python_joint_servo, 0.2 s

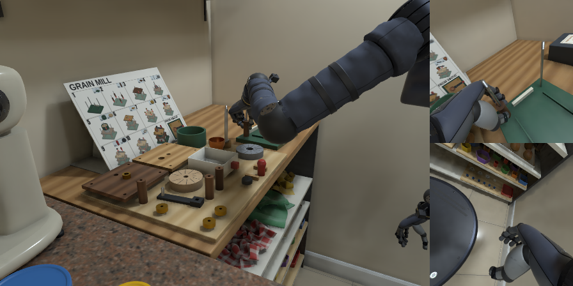R joints -24 12 -8 49 26 -10 -12, 96 -290 488, -37 0 -93, 93 0 -37, 60, tips 15 9 125, 21 84 126, 4 85 125, -12 85 122, -28 87 109. L joints 41 38 -49 97 36 -59 52, 607 147 963, 4 -30 -95, -100 -1 -4, 13, tips 15 -33 124, 24 -60 125, 7 -62 124, -10 -43 56, -22 -42 50. Torso joints 801. Camera -155 956 1308, 71 -61 -35, -65 -76 -1
right.servo_j([-0.410, 0.207, -0.139, 0.852, 0.451, -0.171, -0.205])
right.gripper.move(0.060)
right.move_thumb(0.015, 0.009, 0.125)
right.move_index(0.021, 0.084, 0.126)
right.move_middle(0.004, 0.085, 0.125)
right.move_ring(-0.012, 0.085, 0.122)
right.move_little(-0.028, 0.087, 0.109)
left.servo_j([0.708, 0.660, -0.854, 1.695, 0.635, -1.032, 0.910])
left.gripper.move(0.013)
left.move_thumb(0.015, -0.033, 0.124)
left.move_index(0.024, -0.060, 0.125)
left.move_middle(0.007, -0.062, 0.124)
left.move_ring(-0.010, -0.043, 0.056)
left.move_little(-0.022, -0.042, 0.050)
torso.move(0.801)

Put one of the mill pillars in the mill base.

right.move_middle(0.004, 0.084, 0.125)
right.move_little(-0.027, 0.087, 0.109)
left.servo_j([0.707, 0.660, -0.854, 1.697, 0.635, -1.032, 0.912])
left.gripper.move(0.000)
left.move_thumb(0.016, -0.044, 0.121)
left.move_index(0.023, -0.055, 0.124)
left.move_middle(0.006, -0.056, 0.122)
